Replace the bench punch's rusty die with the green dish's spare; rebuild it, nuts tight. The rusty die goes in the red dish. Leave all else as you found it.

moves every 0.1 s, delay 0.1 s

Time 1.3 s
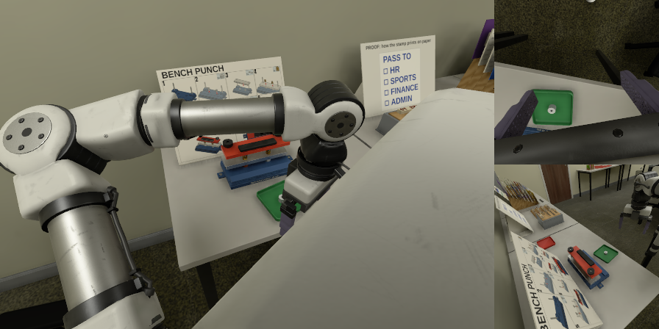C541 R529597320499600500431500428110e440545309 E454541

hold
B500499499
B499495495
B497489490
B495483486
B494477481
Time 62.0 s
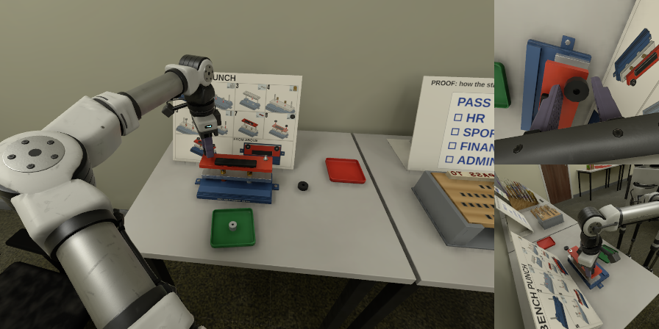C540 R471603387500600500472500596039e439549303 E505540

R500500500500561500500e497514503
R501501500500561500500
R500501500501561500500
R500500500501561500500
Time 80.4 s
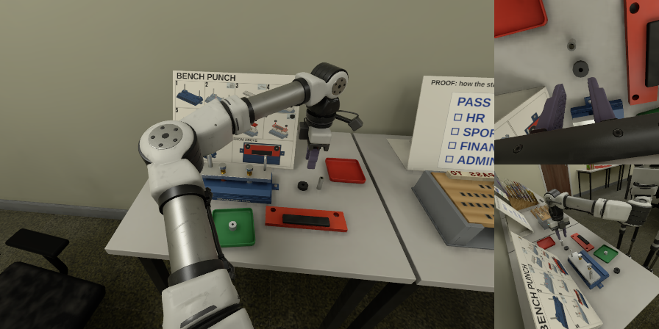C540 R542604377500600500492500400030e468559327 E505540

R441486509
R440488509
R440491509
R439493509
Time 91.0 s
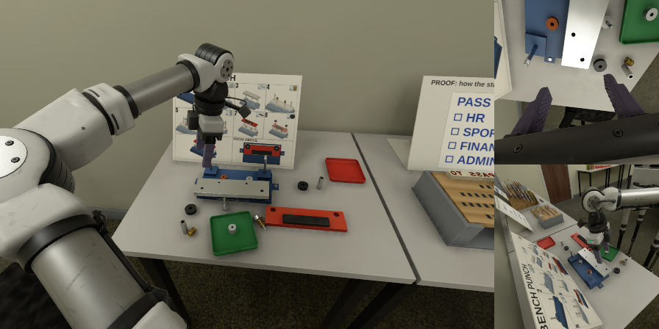C540 R473594368475596492531500405070e437544297 E505540

R535520495497522517500
R531526496499518513500
R525531497500513510500
R517528497500508506500
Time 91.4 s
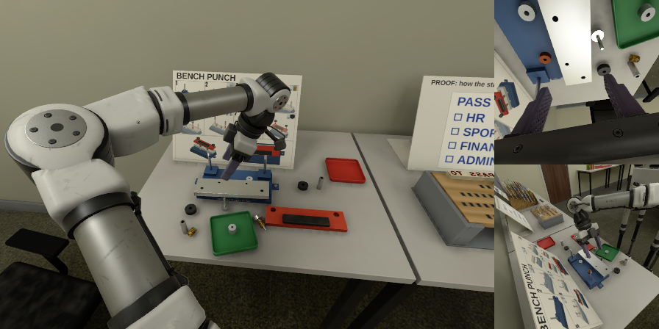C540 R486603366452588500501500400070e447542306 E505540

R511520498500505503500
R506510499
hold
hold
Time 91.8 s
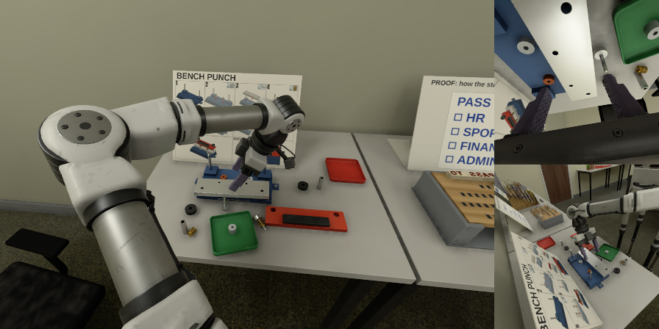C540 R491610366448585503495500400070e451544311 E505540

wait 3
R499500501
hold
hold
R500502500
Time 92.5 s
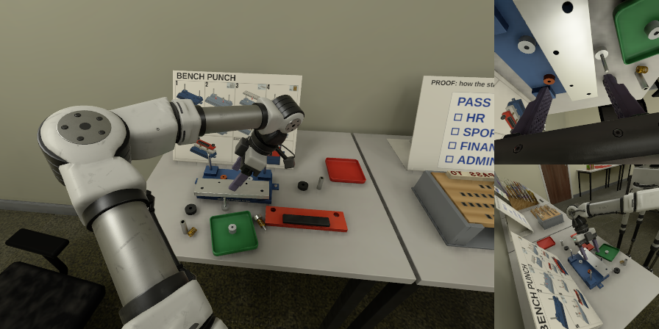C540 R490610366448585503495500400070e450545311 E505540

R500509500
R500516500500501500500
R500522500
R501522500
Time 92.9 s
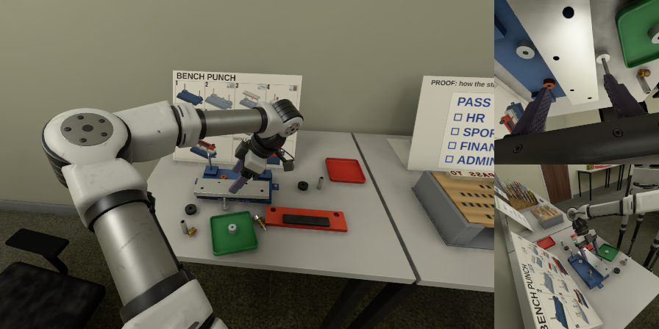C540 R490614366448585503495500400070e450546312 E505540

R500517500
R500511500
R500505500
hold
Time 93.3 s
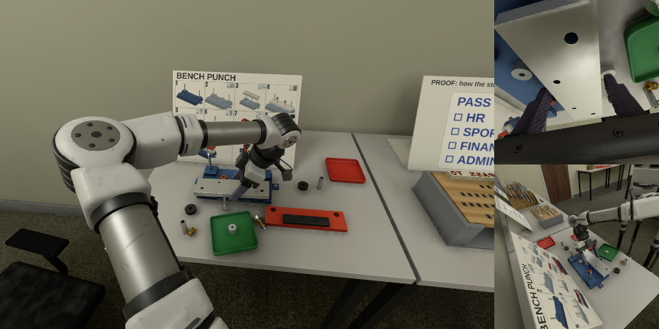C540 R490621366448585503494500400070e450550313 E505540

R500500500
R500500500499500500475
hold
hold
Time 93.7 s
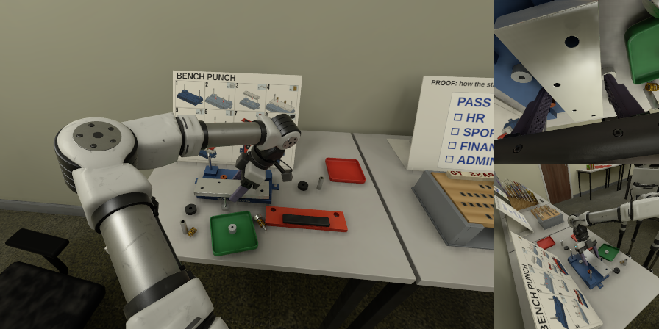C540 R490621366448585502494499400070e450550313 E505540

hold
hold
hold
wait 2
R500490500
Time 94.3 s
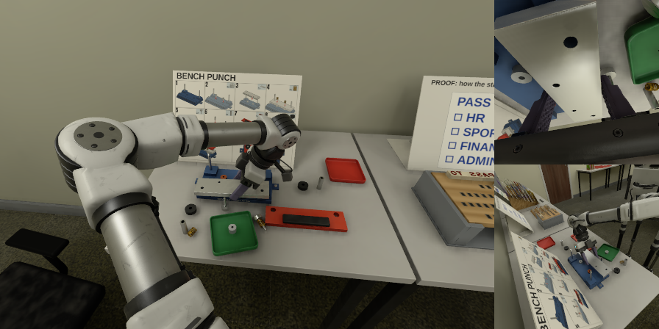C540 R490621366448585502494499400058e450550314 E505540

R500480500501500499500
R498469499500499496500
R497464498500498493500
R491466496500496489500
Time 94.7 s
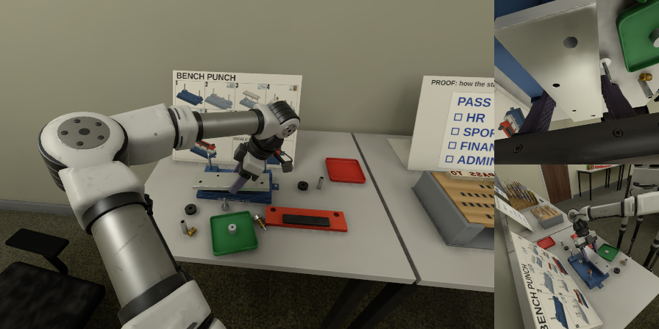C540 R490613366452588502495500400058e449547311 E505540

R486472494499494485500
R482478493499492482500
R482481494500491481500
R481483494501491481500
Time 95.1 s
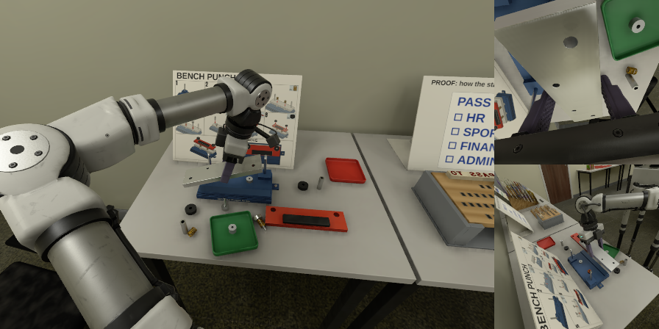C540 R484602363474596498505499400058e440545300 E505540

R480484494502491481500
R479486493503491481500
R479487493503491481500
R479489494504490481500
